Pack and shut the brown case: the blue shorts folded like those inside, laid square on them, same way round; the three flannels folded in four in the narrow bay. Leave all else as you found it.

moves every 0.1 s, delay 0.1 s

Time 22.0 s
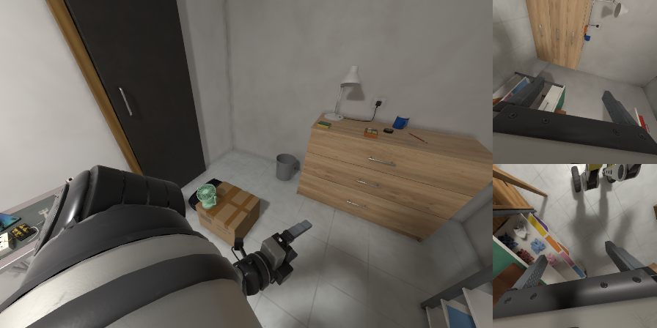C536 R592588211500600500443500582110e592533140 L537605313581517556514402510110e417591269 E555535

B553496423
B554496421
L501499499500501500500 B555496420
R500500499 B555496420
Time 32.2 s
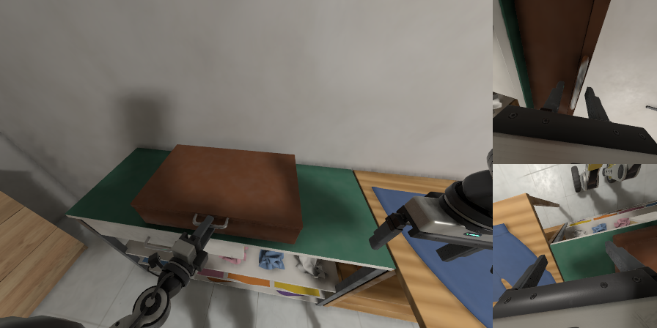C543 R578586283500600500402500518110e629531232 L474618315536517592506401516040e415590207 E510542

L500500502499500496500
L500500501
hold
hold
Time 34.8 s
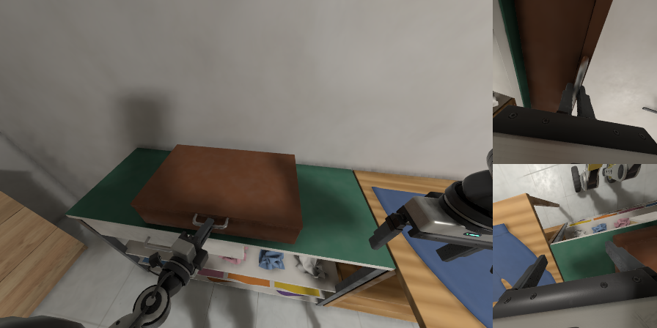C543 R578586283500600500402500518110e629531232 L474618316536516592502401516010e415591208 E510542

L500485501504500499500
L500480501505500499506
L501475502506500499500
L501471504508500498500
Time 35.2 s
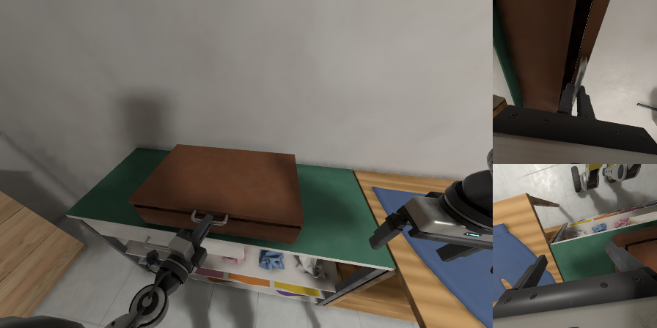C543 R578586283500600500402500518110e629531232 L474613316537512592502401512010e414590207 E510542

L501469505508500498500
L501468506508500499500
L501466508510499498500
L502463510512500498500
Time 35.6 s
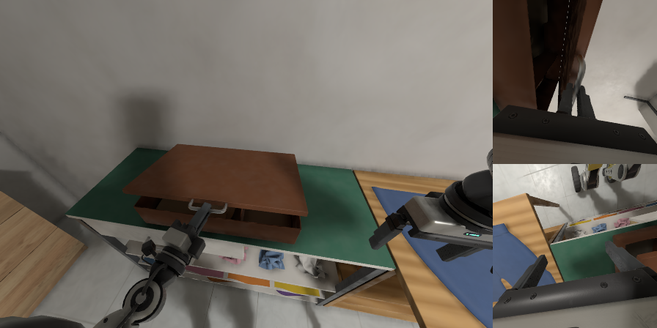C543 R578586283500600500402500518110e629531232 L474600318537501593500400501010e412590208 E510542

L502464512513500498500
L502466511513500498500
L501479507
L501493502503500500500
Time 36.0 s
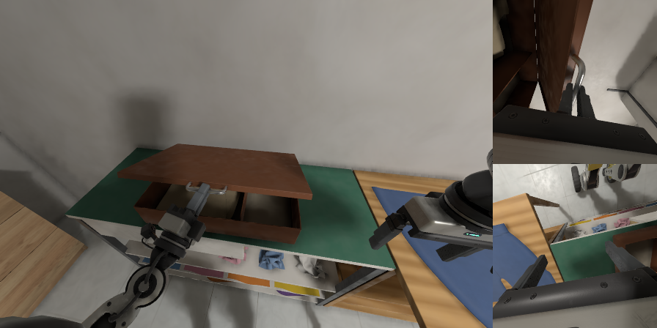C543 R578586283500600500402500518110e629531232 L475583323536481591496402481010e409592216 E510542

L500499500
hold
L500497501501500500500
L501482508506500499500
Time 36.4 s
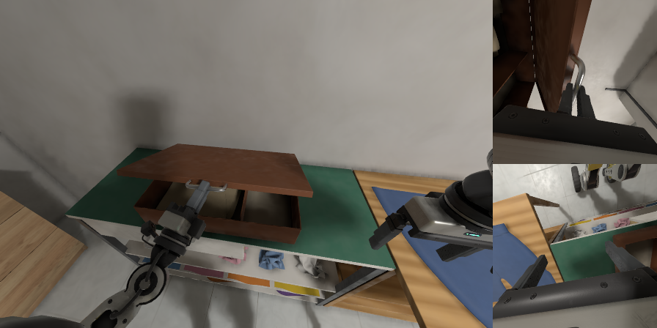C543 R578586283500600500402500518110e629531232 L475583323536480591497402480010e409592217 E510542

L502467515511500499500
L503464518511500499500
L503467519507500499500
L502474516503500500500e532516505
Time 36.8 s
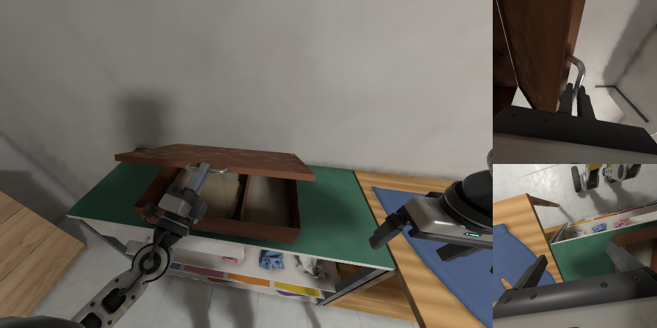C543 R578586283500600500402500518110e629531232 L476570329536468588494406468010e411596224 E510542

L502480513e518510510
L502481512502500500500
L502479514501500500500
L503475519500499500500
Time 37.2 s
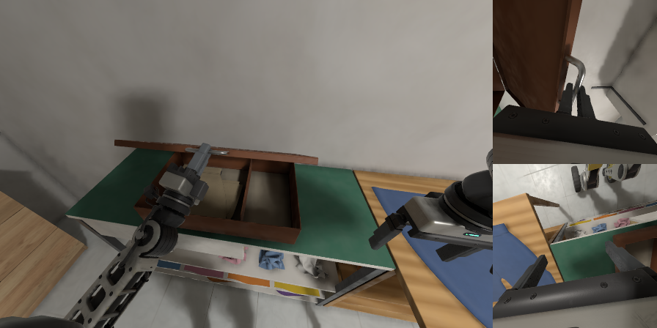C543 R578586283500600500402500518110e629531232 L477561336535466587494406466010e418601230 E510542

L503473523500498500500
L504474524498498500500
L504476526496498500500
L504477527494497501500
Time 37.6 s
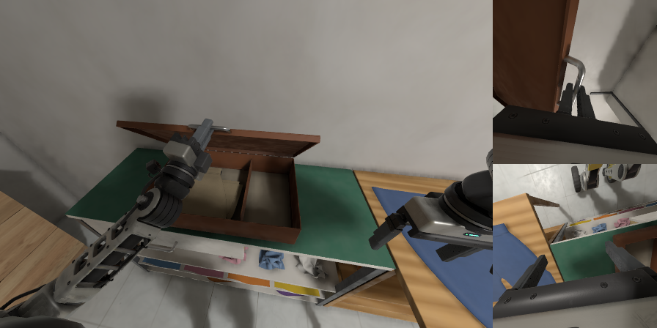C543 R578586283500600500402500518110e629531232 L478551345533468589494405468010e408597254 E510542

L504478528493497501500
L504479529494497501500
L504480530494497501500
L504482530493497501500
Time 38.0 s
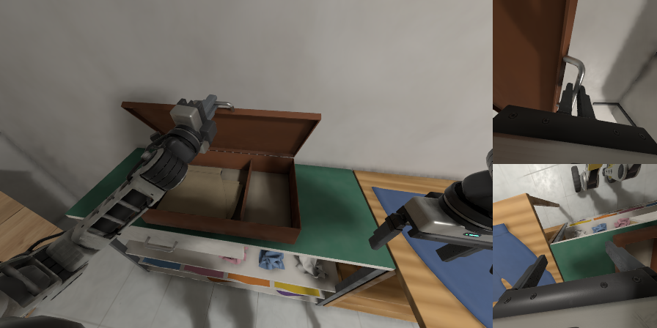C543 R578586283500600500402500518110e629531232 L480540359529480593496402480010e409589275 E510542

L504483531493497501500
L505484532494497501500
L505485533494496501500
L505487533493497501500
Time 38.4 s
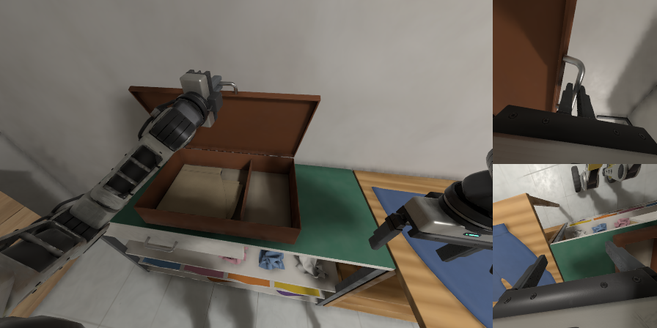C543 R578586283500600500402500518110e629531232 L482534373526491596498400491010e415581291 E510542

L505488533494497501500
L505489534496496501500
L505491534497497501500
L505492534498498501500
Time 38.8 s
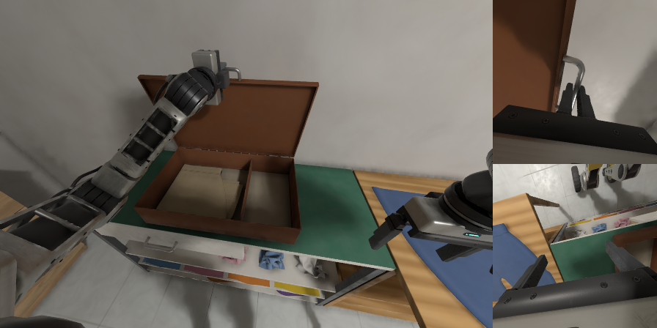C543 R578586283500600500402500518110e629531232 L484530387522500598499400500010e423573302 E510542

L505493535
L505495535500500500500
L504496526500500500500
L502497512
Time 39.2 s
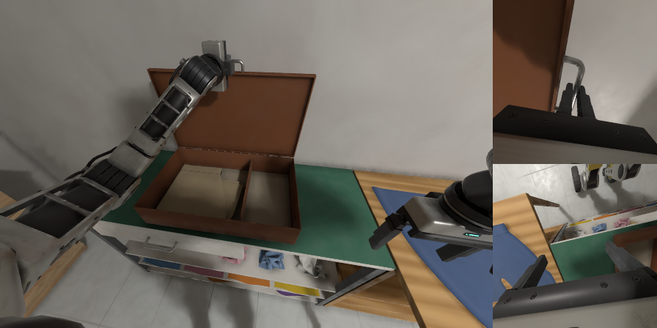C543 R578586283500600500402500518110e629531232 L486528403520503598500400503010e430566308 E510542

hold
hold
hold
L501498502
L501498504
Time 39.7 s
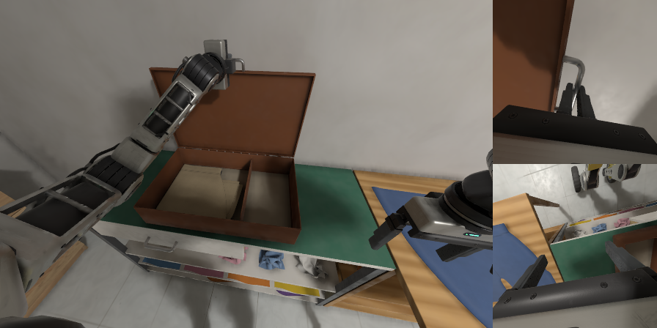C543 R578586283500600500402500518110e629531232 L487527406520504598500400504010e432564309 E510542

L501498505
L501498505500500501500
L501498505
L501498504
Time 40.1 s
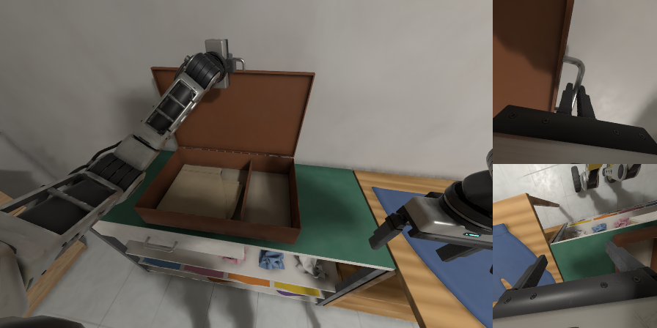C543 R578586283500600500402500518110e629531232 L487528408520504598500400504010e433563310 E510542

L501498504
L501498505
L501498505
L501498504
